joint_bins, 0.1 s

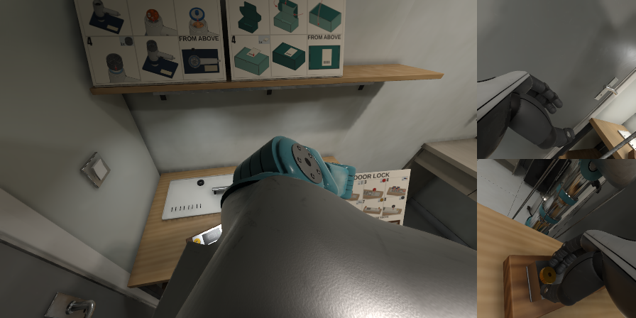R joints -50 37 37 92 89 -87 -124, 62 -474 912, 1 0 -100, 5 100 0, 29, tips 15 25 124, 24 70 126, 6 68 125. L joints -41 -5 43 87 115 -83 -42, 117 267 950, 34 -92 -18, -94 -35 -1, 38, tips 15 -20 124, 21 -74 125, 4 -74 125. Torso joints 489. Base. Head -76 40. Camera 44 -82 1555, 19 -74 -65, -97 -25 0

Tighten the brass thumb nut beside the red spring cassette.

130 140 114 133 119 122 106 79 128 128 128 128 128 128 128 128 128 128 128 128 128 128 128 128 103 128 128 128 128 128 128 128 128 128 128 128 128 128 128 128
